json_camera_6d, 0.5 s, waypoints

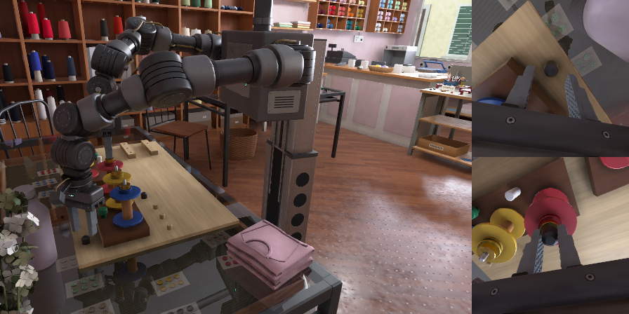R -402 -12 1029, -4 93 35, -36 -34 87, 20. L -393 185 841, -4 93 36, -95 -15 28, 42. Base. Camera 548, 4 -93 -36
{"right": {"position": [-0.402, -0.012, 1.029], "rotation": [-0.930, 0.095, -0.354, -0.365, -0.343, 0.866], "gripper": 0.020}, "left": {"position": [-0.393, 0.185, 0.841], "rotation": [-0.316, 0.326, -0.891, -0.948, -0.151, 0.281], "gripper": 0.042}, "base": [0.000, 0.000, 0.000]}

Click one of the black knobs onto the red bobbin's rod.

{"right": {"position": [-0.402, -0.011, 1.029], "rotation": [-0.930, 0.097, -0.354, -0.366, -0.342, 0.866], "gripper": 0.000}, "left": {"position": [-0.396, 0.200, 0.848], "rotation": [-0.316, 0.335, -0.887, -0.948, -0.145, 0.283], "gripper": 0.042}, "base": [0.000, 0.000, -0.001]}
